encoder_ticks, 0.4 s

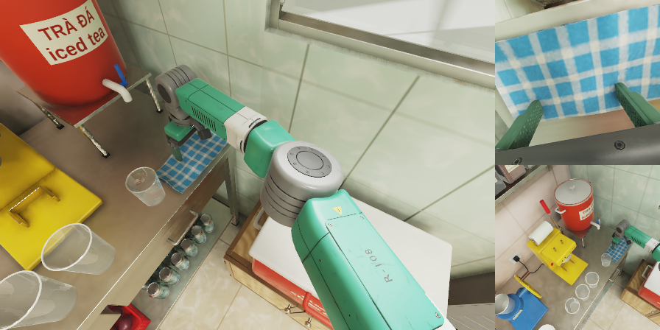R joints 49 79 -78 39 75 -82 -11, 615 -342 795, 12 0 -99, 0 100 0, 97. Torso joints 22. Base. Camera 237 -61 1324, 29 -48 -83, -85 -52 0
2606,2947,1159,2491,2903,1112,1920,97,22,0,0,2048

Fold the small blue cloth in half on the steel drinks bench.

2603,2946,1161,2482,2902,1118,1914,97,22,0,0,2048
